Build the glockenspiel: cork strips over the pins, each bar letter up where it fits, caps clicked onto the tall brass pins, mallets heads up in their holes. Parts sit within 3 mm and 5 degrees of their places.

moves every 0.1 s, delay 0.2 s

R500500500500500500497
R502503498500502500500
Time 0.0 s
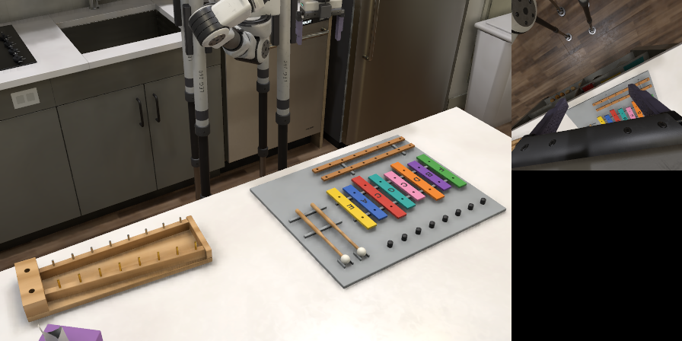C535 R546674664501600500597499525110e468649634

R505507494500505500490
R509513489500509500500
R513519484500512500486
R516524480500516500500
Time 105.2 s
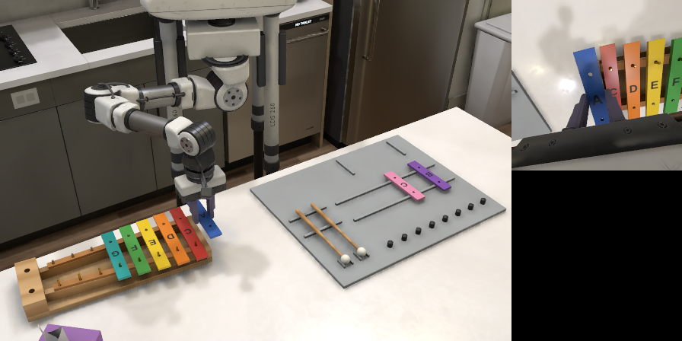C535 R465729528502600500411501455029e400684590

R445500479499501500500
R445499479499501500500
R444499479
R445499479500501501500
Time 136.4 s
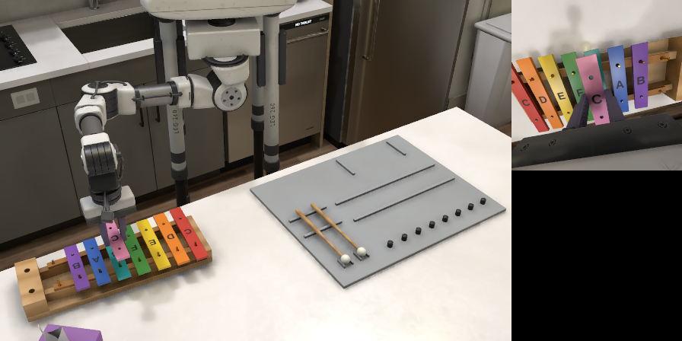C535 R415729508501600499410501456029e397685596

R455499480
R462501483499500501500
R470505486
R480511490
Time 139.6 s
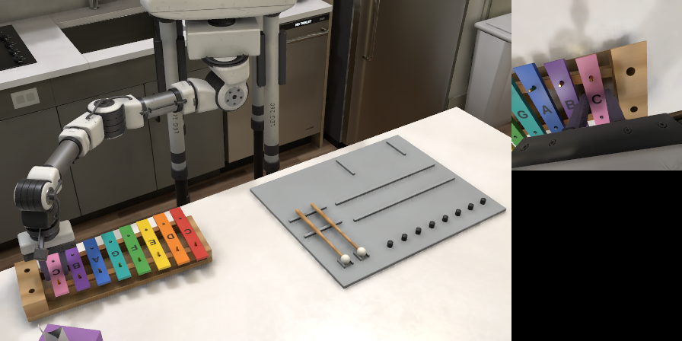C535 R385743495501600499409501458029e403691584

hold
R501495500
R502487500
R507477501
R516469503
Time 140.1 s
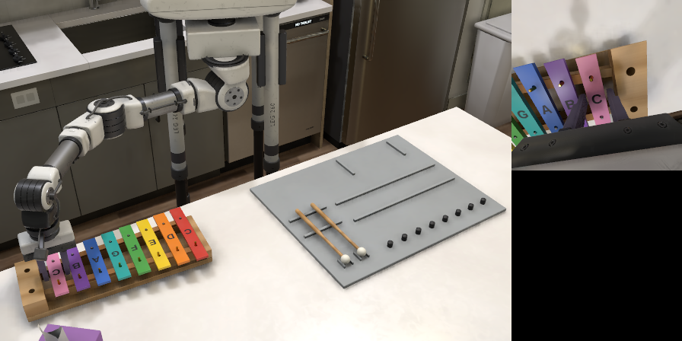C535 R385743495501600499409501458036e403691584

R529470505500500500497
R543480507
R553491509e494500510
R557497509
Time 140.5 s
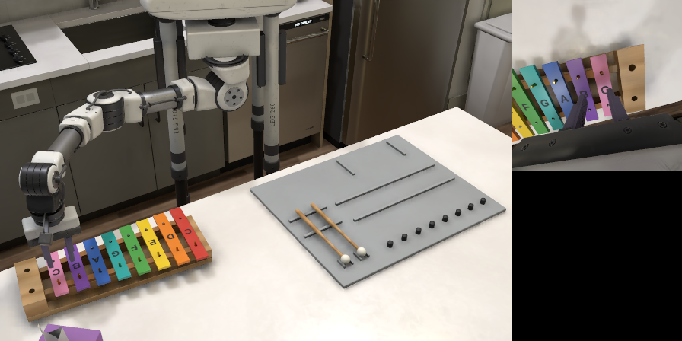C535 R391732496501600498409500458036e402685585

R557500510
R557501510
R558501510500500500497
R558501509
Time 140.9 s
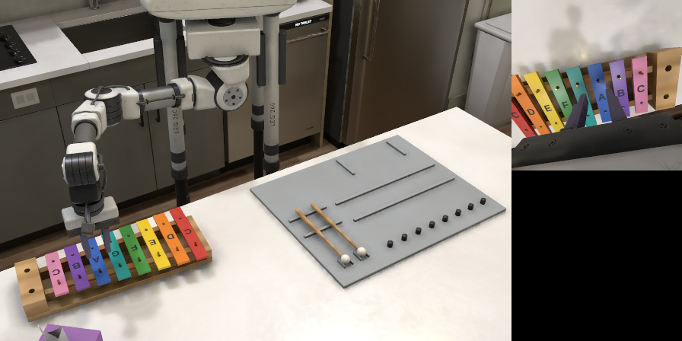C535 R413729500501600498409500458033e400685589

R558501509
R557500509501500499500
R557500510
R557500510
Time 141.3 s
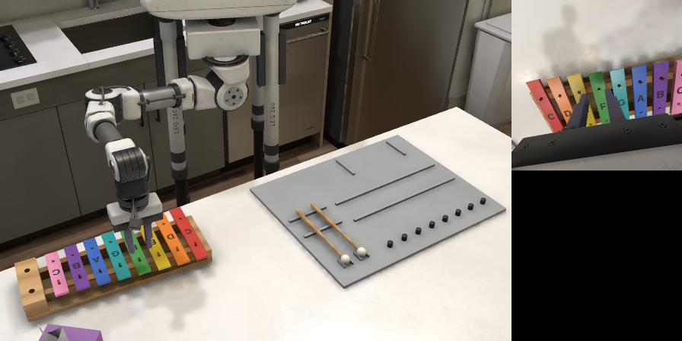C535 R436729504500600498409499458030e401685587

R558500509
R558500509
R557501509500500500500e519499477
R557501510e521500476
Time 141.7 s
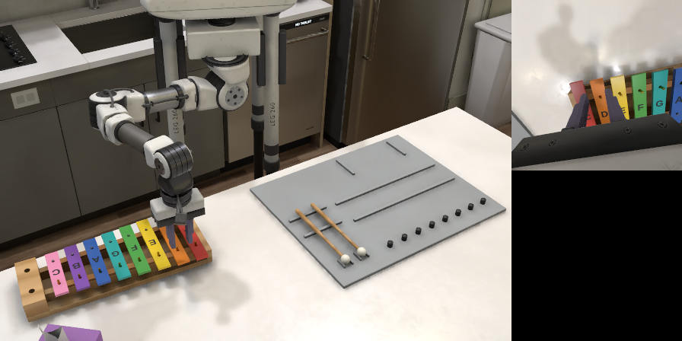C535 R459729508501600499409500458030e406683580

R557500510e524498475
R557499510e527496474
R557500510
R557500509
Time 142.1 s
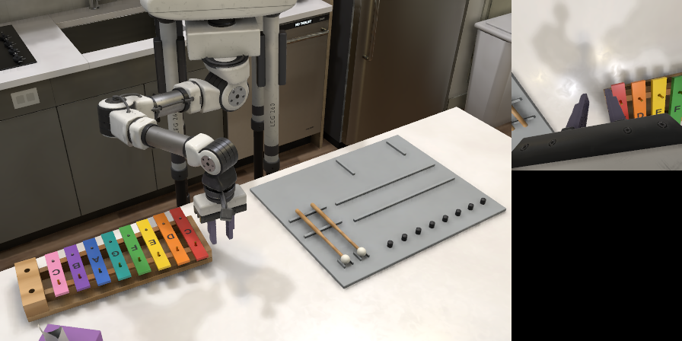C535 R482729511500600499409500458030e414683570

R557500509
R557500509
R558500510
R558500510
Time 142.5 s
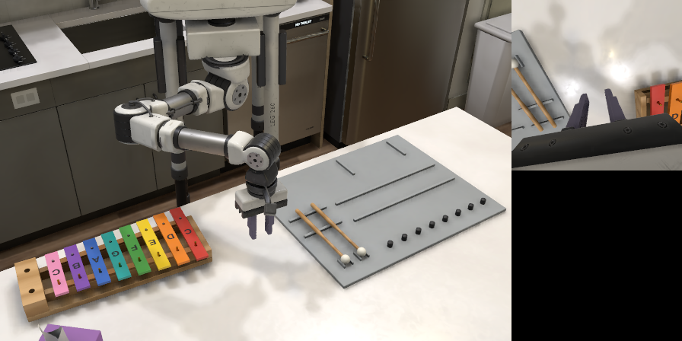C535 R505729515500600500409500458030e427681560

R557500510
R557500509
R557499509499500500500
R558499509e549500487
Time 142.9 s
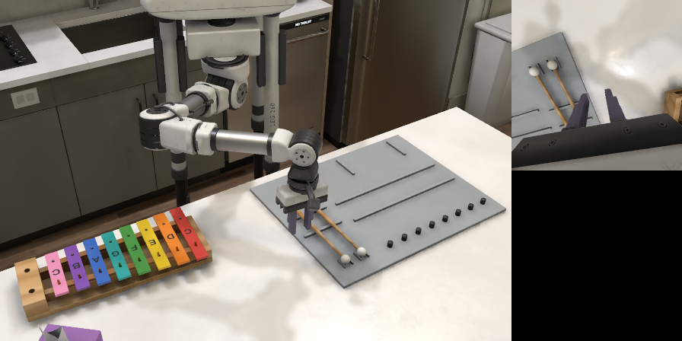C535 R528729519500600500409500458030e444679551

R557500510e551502489
R557501510
R557500510
R557499510
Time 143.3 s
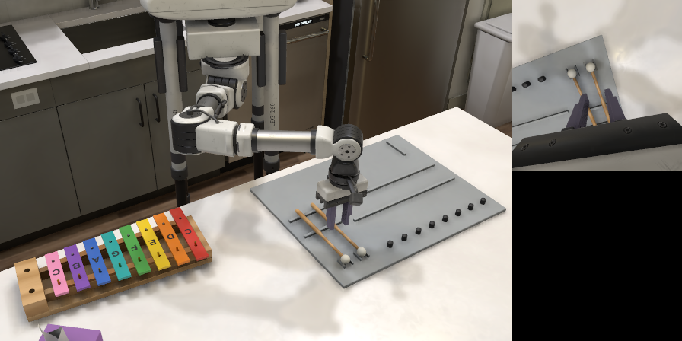C535 R551729523500600500409500458030e464678545

R553502509
R547508508
R536515506
R524523504
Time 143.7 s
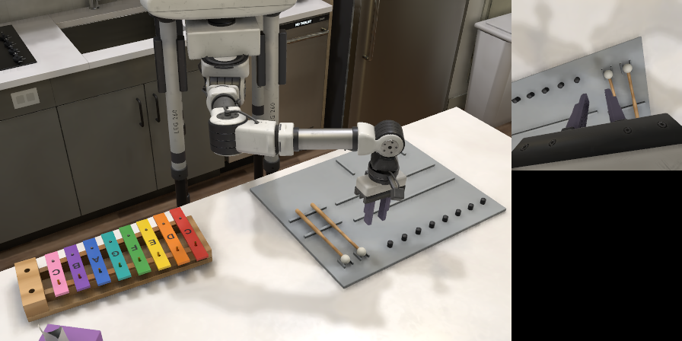C535 R574730527500600500409500458030e486678544

R512526501
R504524500
R501519500
R500513500
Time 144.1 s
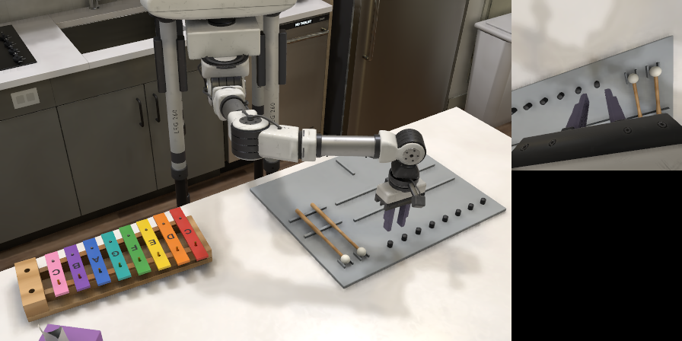C535 R585738529500600500409500458030e496682545

R500507500
hold
hold
hold
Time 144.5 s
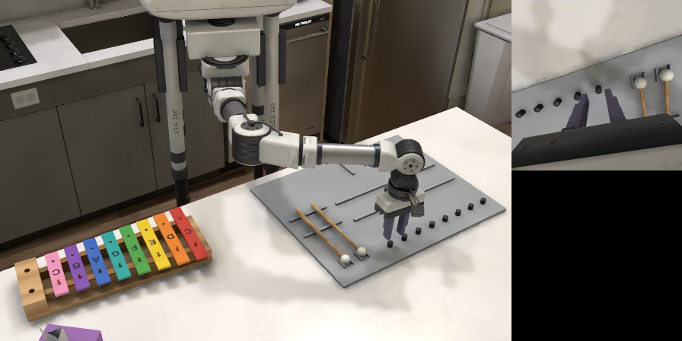C535 R585744529500600500409500458030e496685545

R498506500500500500496
R497512500
R497516500
R499516500
R500513500
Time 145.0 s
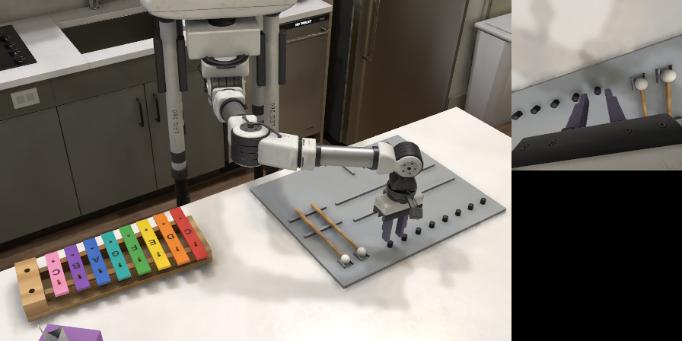C535 R585746529500600500409500458030e496686545

R500509500
R500506500
R500504500
hold
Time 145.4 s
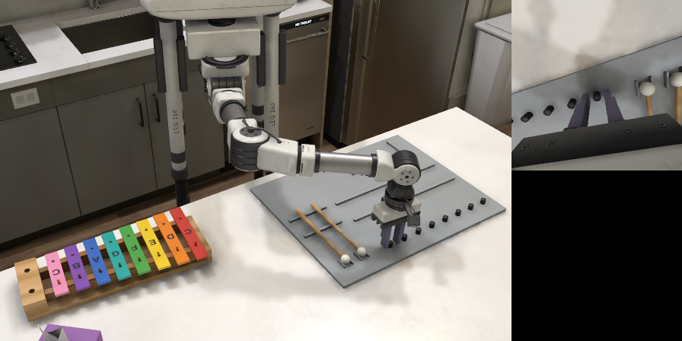C535 R584751529500600500409500458026e495689544

hold
R500500499500500500474
hold
hold
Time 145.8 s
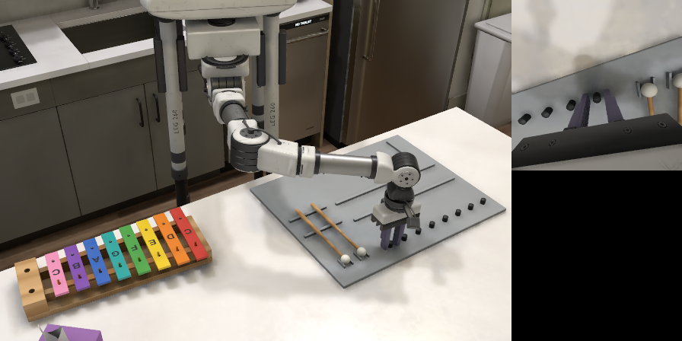C535 R584752529500600500409500458026e495689544

hold
hold
hold
R500496500
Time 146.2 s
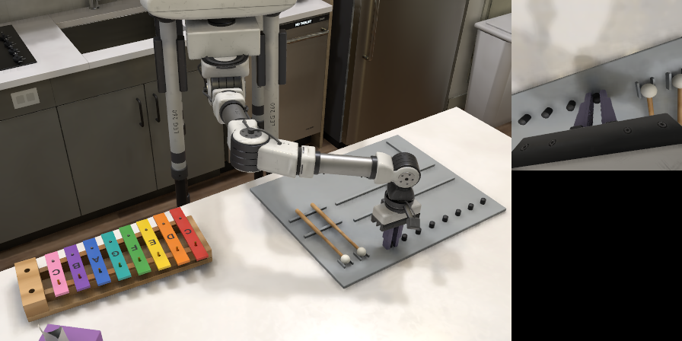C535 R584752529500600500409500458013e495689544

R500489500
R500483500
R500481501
R500484501
R500489500
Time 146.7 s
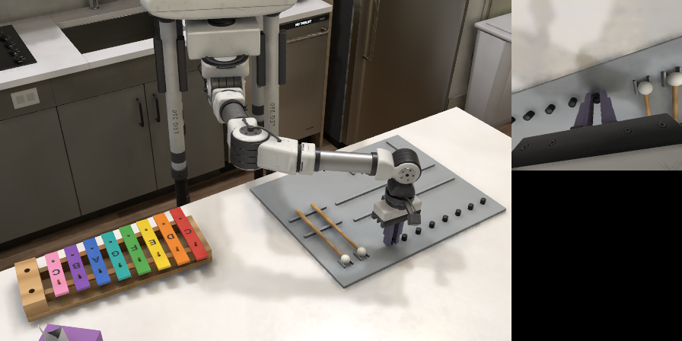C535 R584749529500600500409500458013e495687544

R500494500
hold
hold
hold
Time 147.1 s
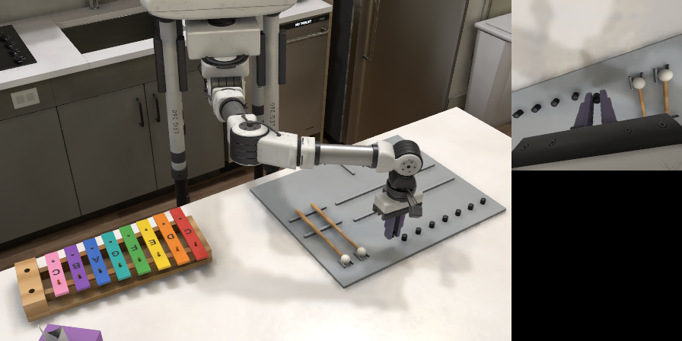C535 R584744529500600500409500458013e495685545

R499492500
R497482499
R489470497
R479466495
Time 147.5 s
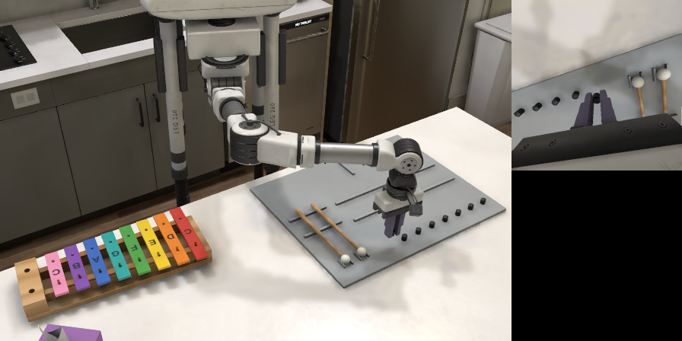C535 R584742529500600500409500458013e495684545

R463473492
R451485490e455495497
R444495487
R443498487501500501500
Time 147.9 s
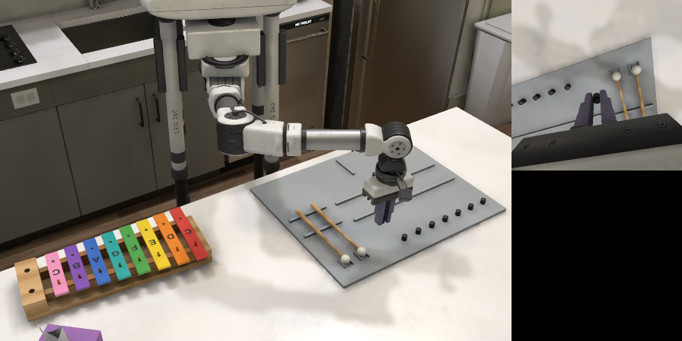C535 R574730527500600499409500458013e488678545

R443500488
R443500488
R442501488
R442500487
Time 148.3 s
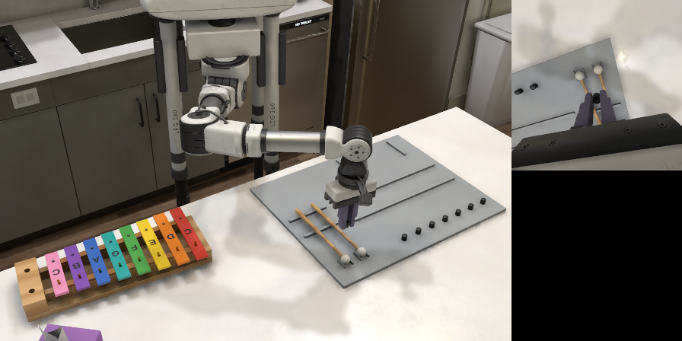C535 R551729522500600500409500458013e467678545

R443500488
R443500488
R443501488501500500500e457507518
R443500487e460508519
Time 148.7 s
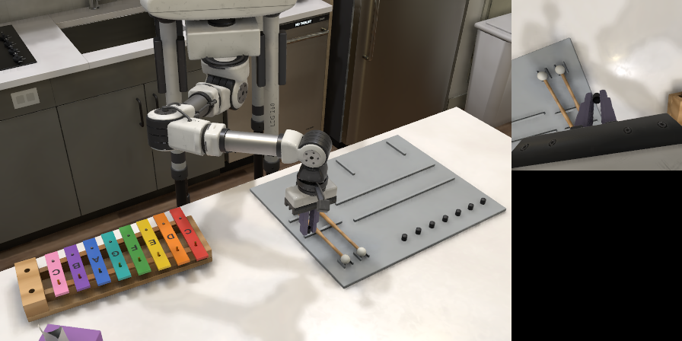C535 R528729517500600500409500458013e447678550

R443500487
R442500487
R442500488
R443500488
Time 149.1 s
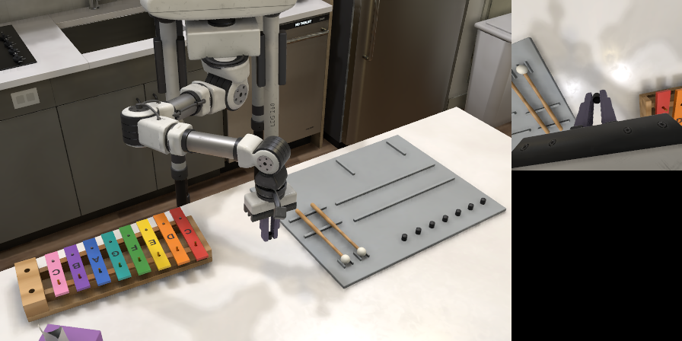C535 R504729511500600500409500458013e430681558

R443500487
R443500487
R443500488
R443500488
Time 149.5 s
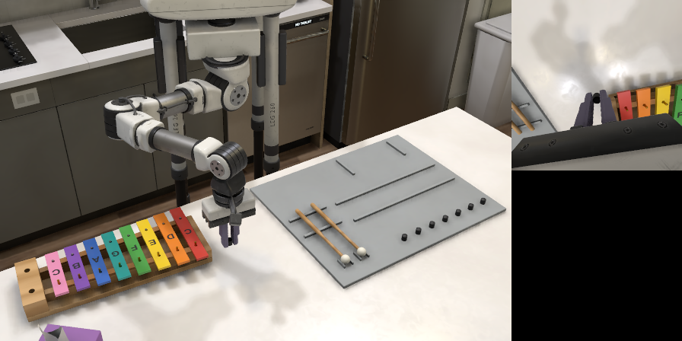C535 R481729506500600500409500458013e418682567

R443500488
R443500488
R443500488e489504512
R442500487e491505510
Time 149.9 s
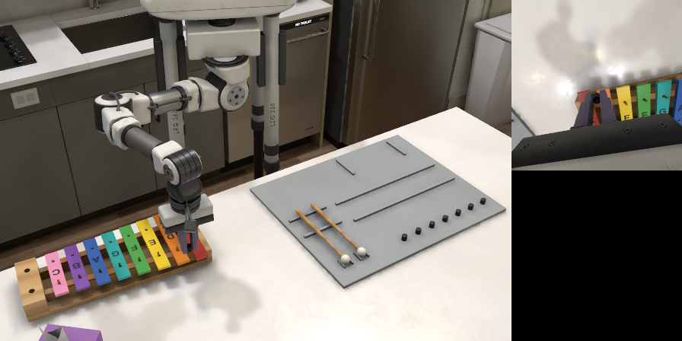C535 R458729501500600500409500458013e410683575

R443500487
R443500488
R443499488
R443499488
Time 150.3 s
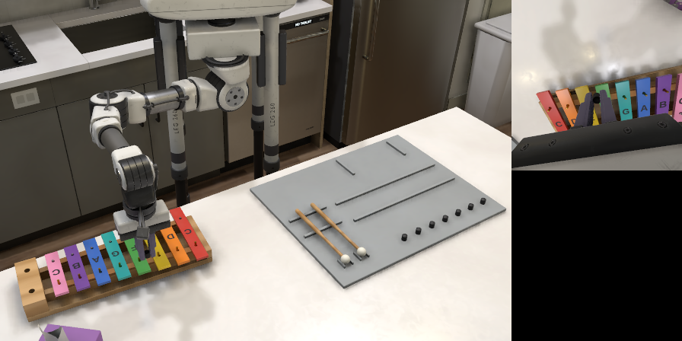C535 R435729496500600500409500458013e406684580

R444499488
R445500488
R448499488
R453500489
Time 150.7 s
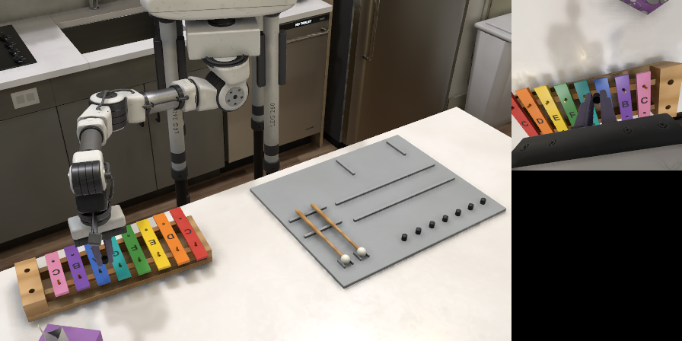C535 R412729491500600500409500458013e405684581

R461501491
R467504493
R477509494
R486514496
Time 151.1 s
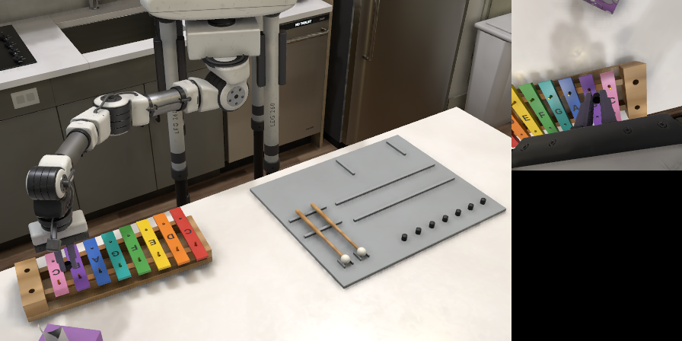C535 R394730487500600500409500458013e409684576

R495514498
R498509499501500500500
R500504500
hold
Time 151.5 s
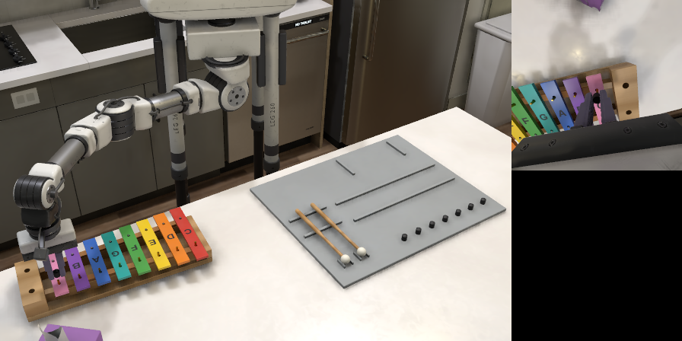C535 R389735486500600499409500458013e411686573

hold
R500500500
hold
R500501500
R500503500
R499505500
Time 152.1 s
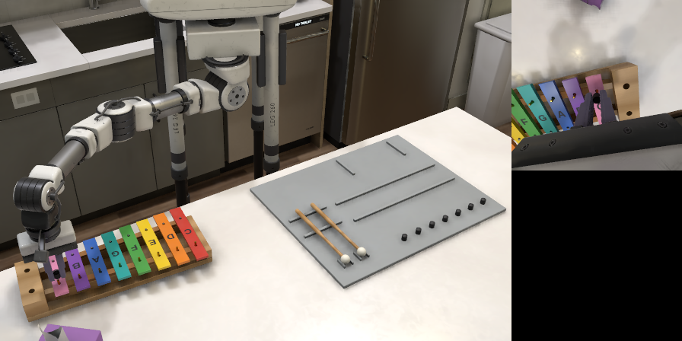C535 R389736486500600500409500458013e411686573

R499506500
R500506500
R500507500
R500507499
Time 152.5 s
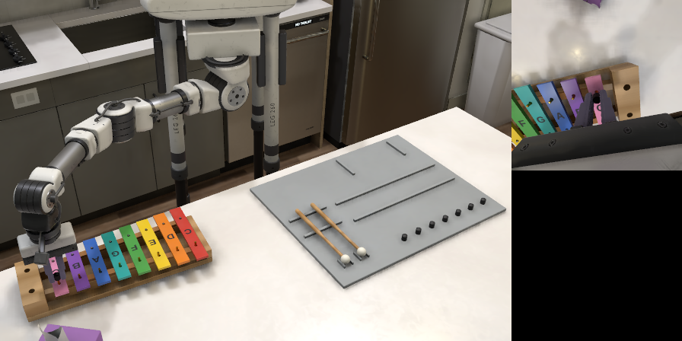C535 R389737486500600500409500458013e411687573

R500506499
R500505500
R500506500
R500508500
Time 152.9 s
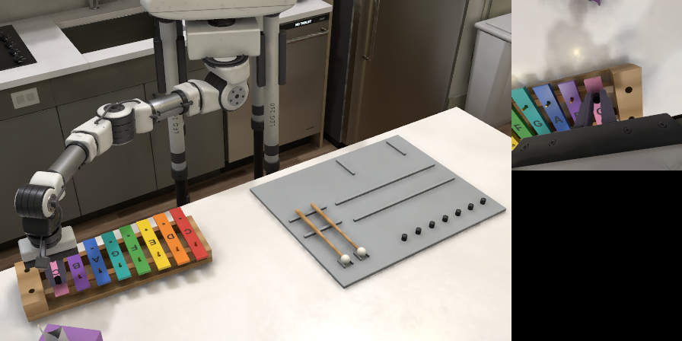C535 R389740486500600501409500458013e411689573

R500510500
R500511500
hold
R500502499500500500500
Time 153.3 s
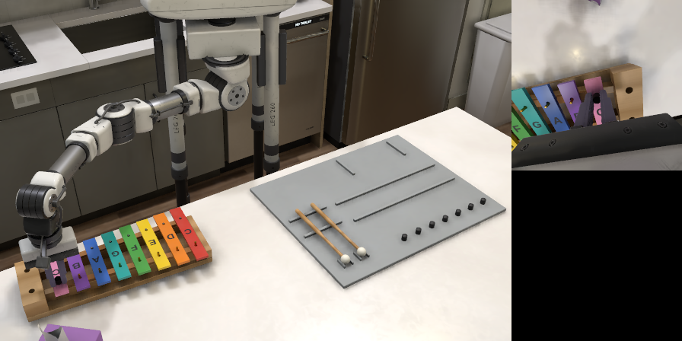C535 R389740486500600500409500458013e411689573

hold
hold
hold
hold
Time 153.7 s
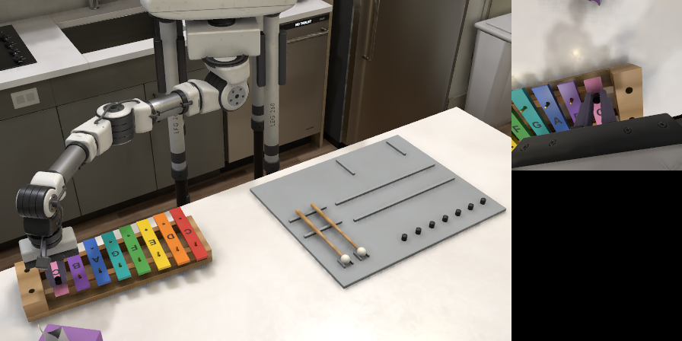C535 R389740486500600500409500458013e411689573

hold
R500501500
hold
hold
hold
R500500500
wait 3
R500500500500500500510
R500500500500500500507
hold
hold
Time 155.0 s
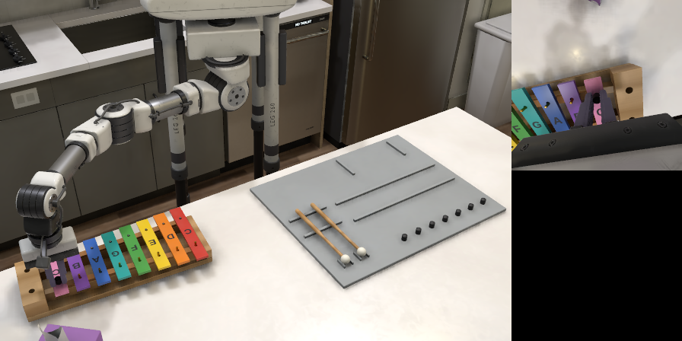C535 R389740486500600500409500458013e410689574

hold
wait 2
R500498500
R500496500
R500494500
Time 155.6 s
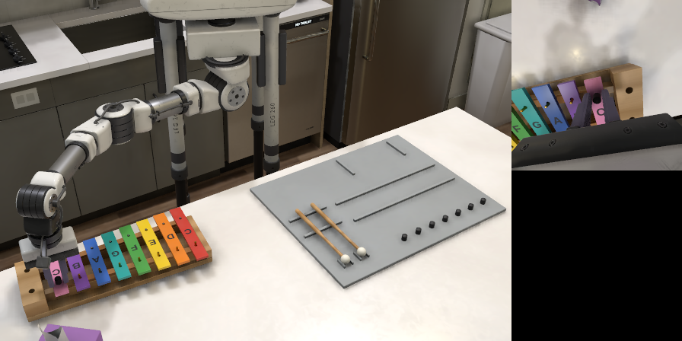C535 R389740486500600500409500458020e410689574

R500494500
R500494500
R500495500
R501495500
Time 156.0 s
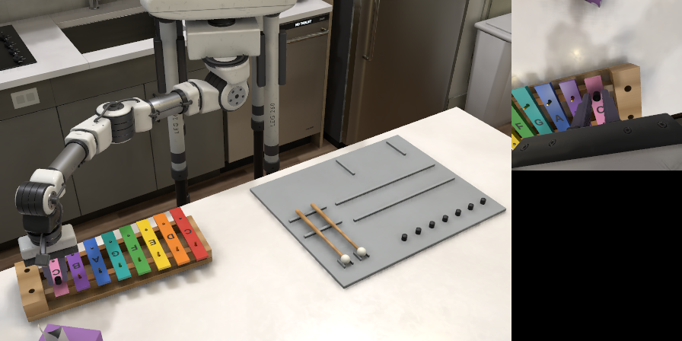C535 R389738486500600500409500458020e411688574

R501495500
hold
hold
R500501500500500500480
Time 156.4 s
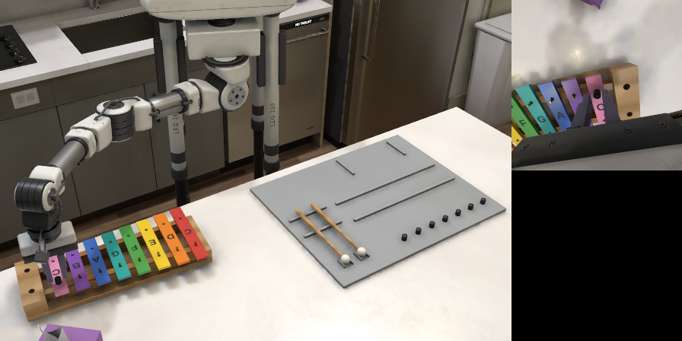C535 R389736486500600500409500458020e411687574

hold
hold
hold
hold
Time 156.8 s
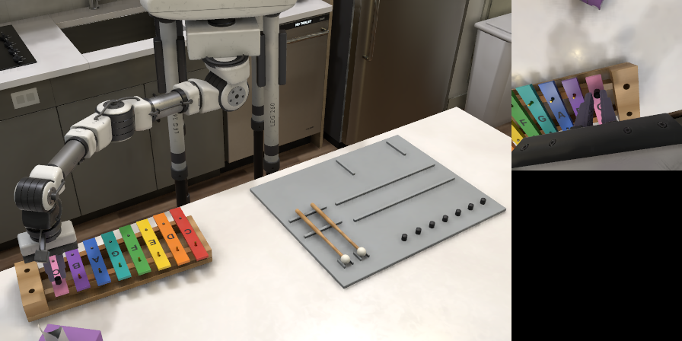C535 R389736486500600500409500458006e411686574

R500502500
R500504500
R499506500
R499506500
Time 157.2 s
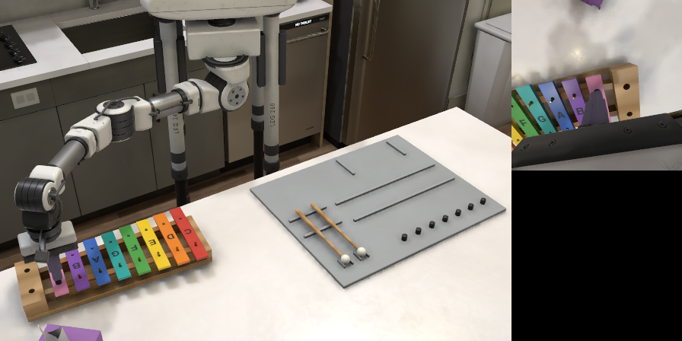C535 R389736486500600500409500458000e411687574

R499509500
R499511500
R499514500
R499516500
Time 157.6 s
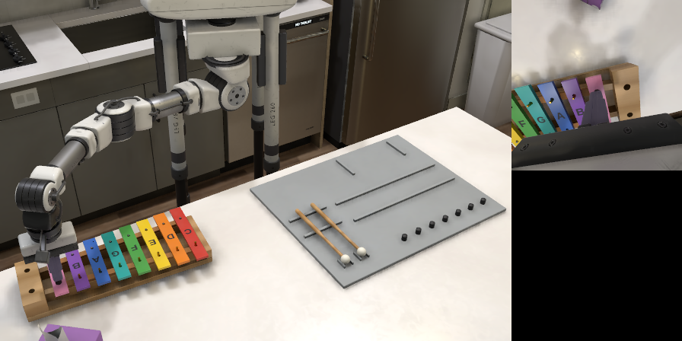C535 R389736486500600499409499458000e411687574

R499519500
R499520500
R499523500
R499525500502500499500
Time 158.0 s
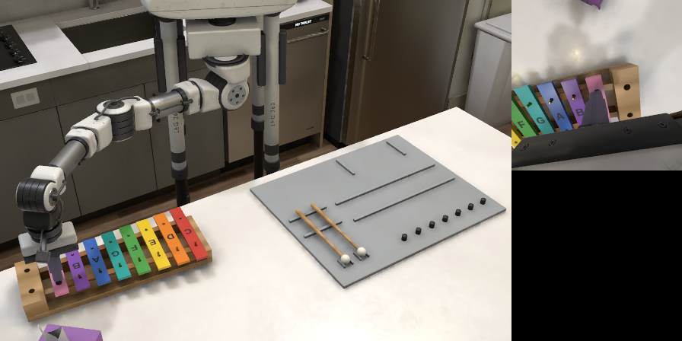C535 R389737486499600498409499458000e410687574

R499526500
R499503498501500500500
hold
hold
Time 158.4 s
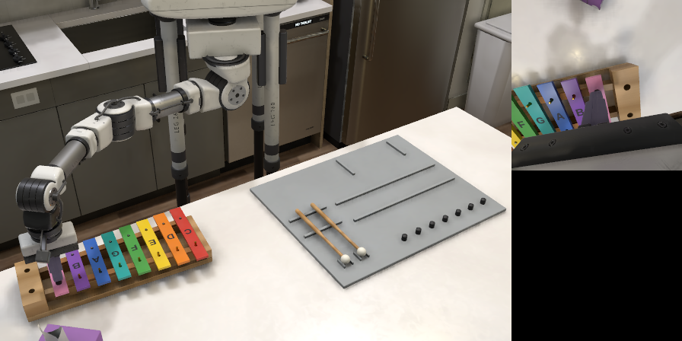C535 R389737486499600498409499458000e411687574

hold
R500504501
hold
R501500502501500499500
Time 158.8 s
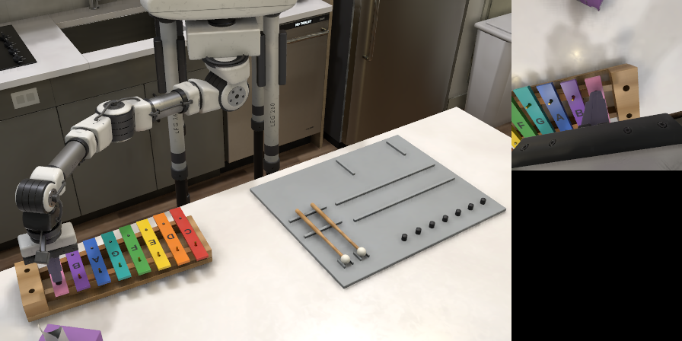C535 R389737486499600499409499458000e411687574

R503493503502500499500
R510485503501500499510
R524482506500500500508
R538486510500500500512
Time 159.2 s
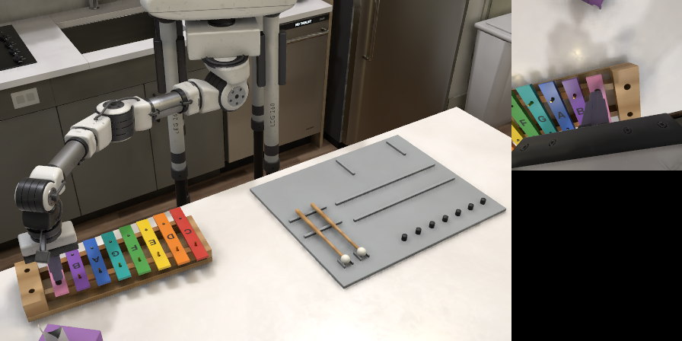C535 R389735486500600500409500458000e411687574

R550494512
R556499512500500500513
R558501513
R558501514500500499513
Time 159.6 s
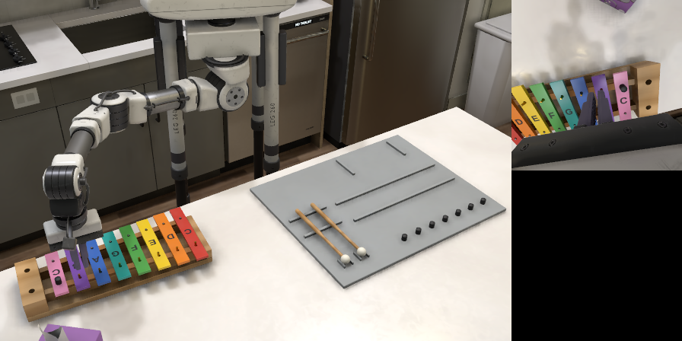C535 R405730490500600500409499458006e407684579

R558501514
R559501514501500499504
R559500513
R559500513
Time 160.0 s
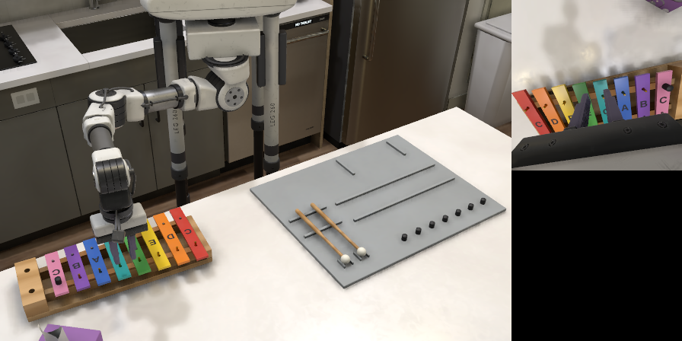C535 R429730496500600499409500458029e404683582

R558500513500500500500
R558500514e509501488
R558500514
R558501514
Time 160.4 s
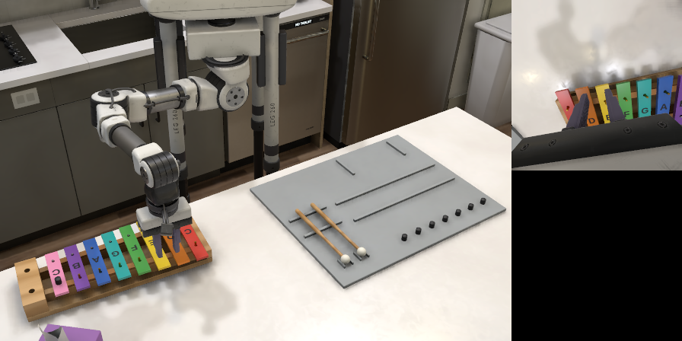C535 R452730501500600500409500458029e407682579

R557501513
R557500513
R558500513
R558500514
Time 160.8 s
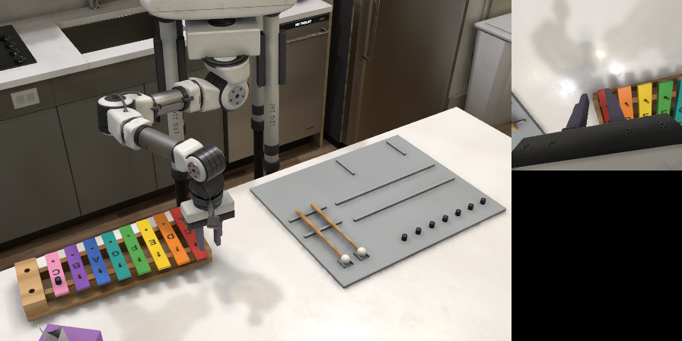C535 R475730507500600500409500458029e412682572

R558501514
R558500514499500500500
R558500514
R558500513
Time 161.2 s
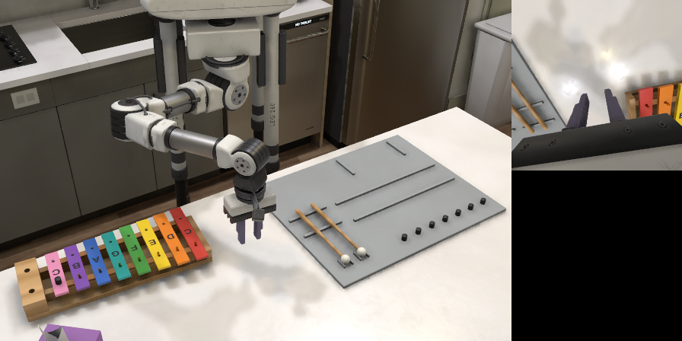C535 R499730513500600500409500458029e423680563

R558500513e539500478
R558500513e541502479
R557500514
R557500514
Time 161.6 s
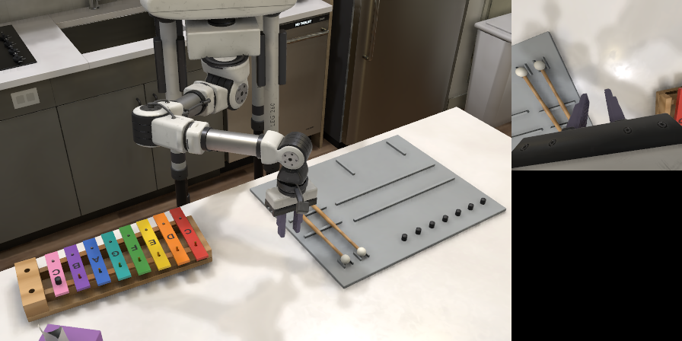C535 R522730518499600500409499458029e437678554

R558500514
R558500514
R558500514499500499500
R557499513
